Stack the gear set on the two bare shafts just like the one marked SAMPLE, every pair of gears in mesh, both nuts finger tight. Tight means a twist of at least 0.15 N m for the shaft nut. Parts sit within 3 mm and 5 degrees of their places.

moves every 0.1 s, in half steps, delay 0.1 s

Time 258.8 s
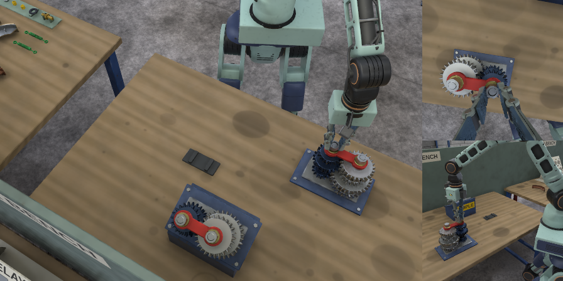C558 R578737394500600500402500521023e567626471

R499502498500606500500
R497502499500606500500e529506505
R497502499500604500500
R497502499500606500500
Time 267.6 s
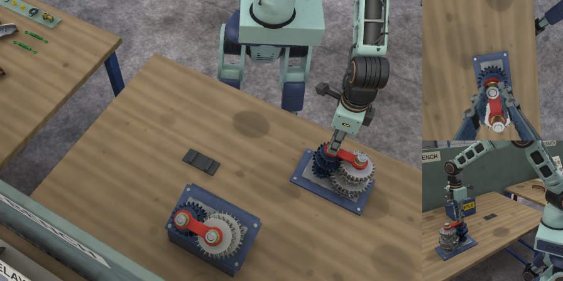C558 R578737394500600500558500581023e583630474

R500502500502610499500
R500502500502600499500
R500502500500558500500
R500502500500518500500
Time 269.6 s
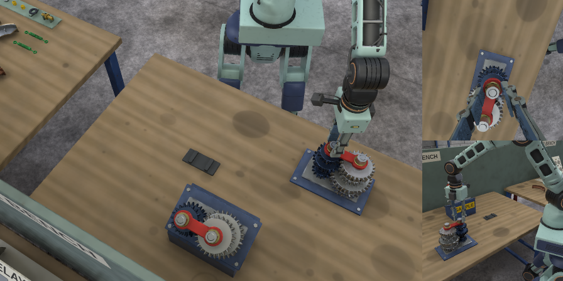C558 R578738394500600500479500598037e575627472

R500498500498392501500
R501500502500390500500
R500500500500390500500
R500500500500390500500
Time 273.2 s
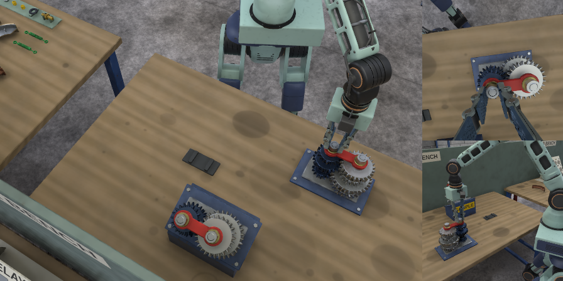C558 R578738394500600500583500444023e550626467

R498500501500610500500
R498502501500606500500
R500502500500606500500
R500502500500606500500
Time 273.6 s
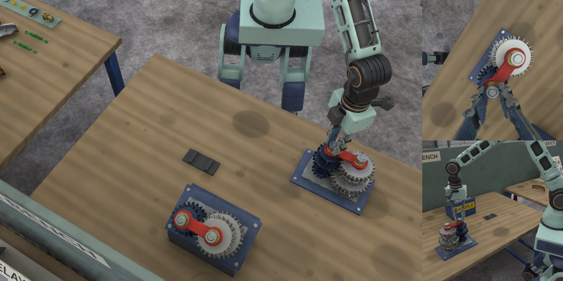C558 R578738394499600500515500401023e555626468

R500502500499608498500
R500502500499608498500
R500502500500608500500
R500502500502606499500
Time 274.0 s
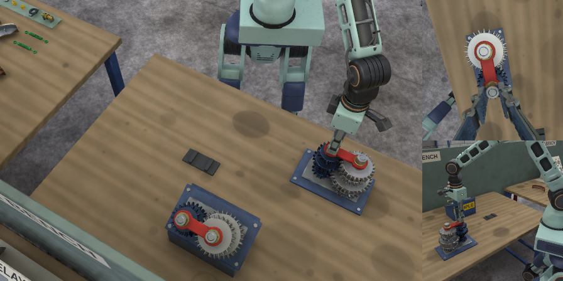C558 R578738394500600500438500422023e560625469

R500502500500606500500e527500505
R500502500500610500500
R499502498500608500500
R499502498500606500500
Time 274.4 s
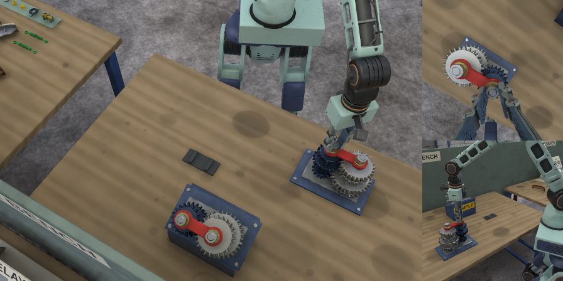C558 R578738394499600500402499481023e564625470

R499502498500608500500
R499502498500608500500
R499502498499608498500
R499502498499608498500e529506505
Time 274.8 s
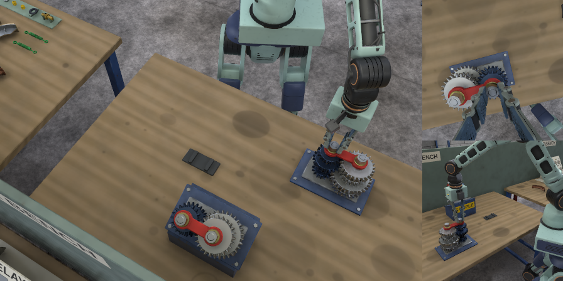C558 R578738394500600500426500567023e571626471

R500502500500606500500
R500502500500606500500
R500502500500606500500
R498502501500606500500
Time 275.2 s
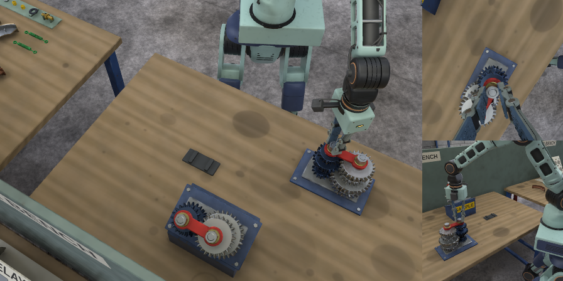C558 R578738394500600500498500600023e577628473

R498502501500596500500
R500502500500558500500
hold
hold
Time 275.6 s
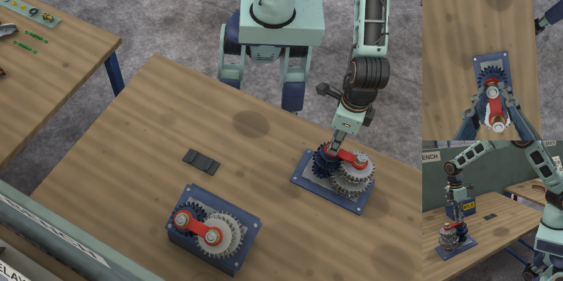C558 R578738394500600500542500591023e580629473

R500502500500506500500
R498502501500532500500
R500502500502556499500
R500502500502564499500
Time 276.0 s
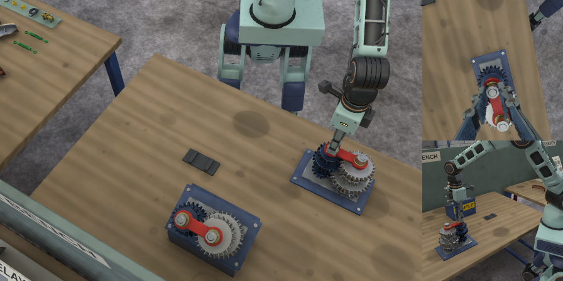C558 R578738394500600500561500579023e582629473

R500502500500558500500
R500502500500544500500
R500502500500536500500
R500502500500530500500
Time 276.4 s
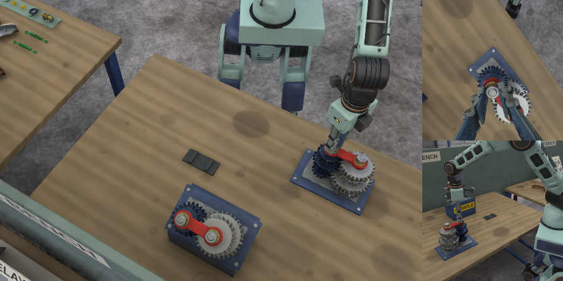C558 R578738394499600500583501555023e584630474

R500502500500522500500e511506501
hold
hold
R499502498500502500515
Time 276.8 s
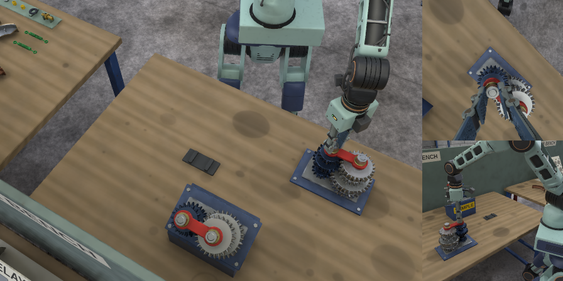C558 R578738394499600500589501546023e586631474

R501496497500500500540
R498478501500500500540
R497456510500500500540
R493438528500500500529
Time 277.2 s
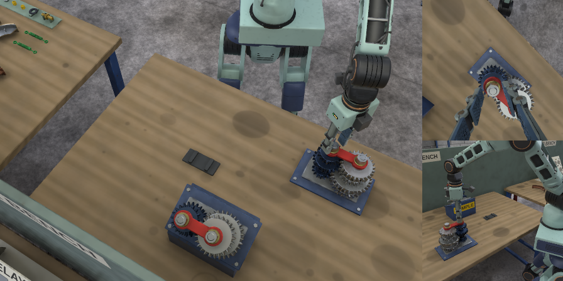C558 R578733394499600500589501546055e585629476

R490428544
R488424551
R487428555
R486434558502500499500
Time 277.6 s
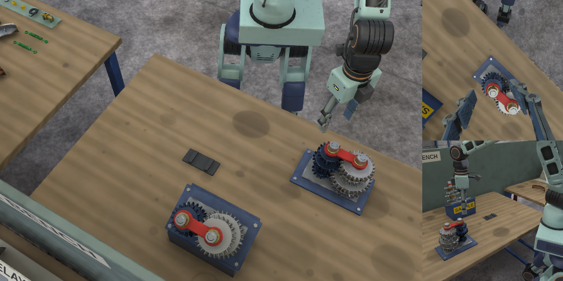C558 R576717405500600499589501546070e577619490

R485440556
R487464549
R490492539
R495504523
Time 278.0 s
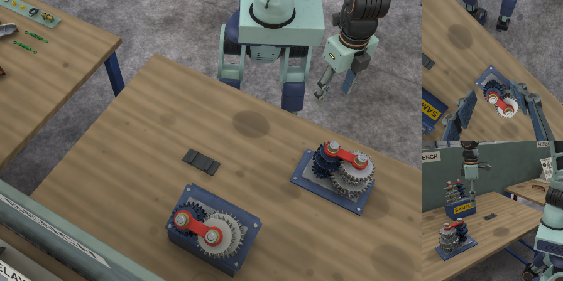C558 R573709416500600499589500546070e567613500

R498502507
hold
hold
hold
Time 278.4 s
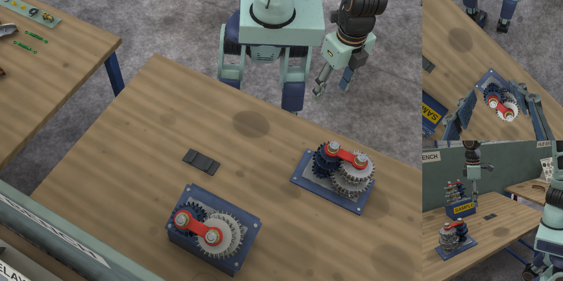C558 R573709417500600500589500546070e566613501

hold
hold
hold
hold
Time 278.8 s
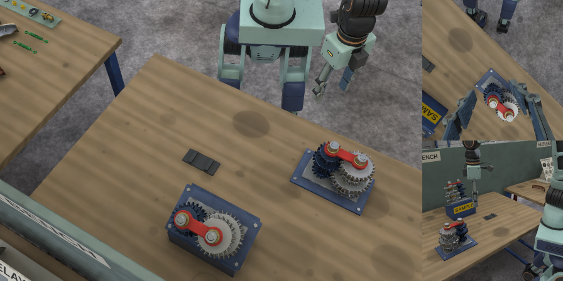C558 R573709417500600500589500546070e567613501

hold
hold
hold
hold
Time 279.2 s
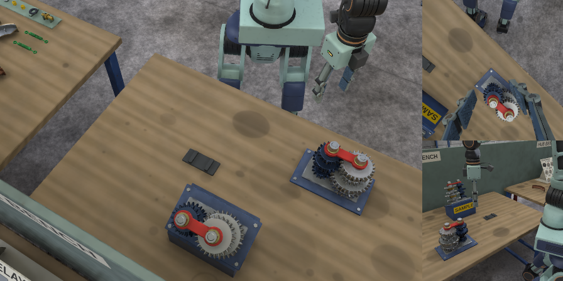C558 R573709417500600500589500546070e567613501

done
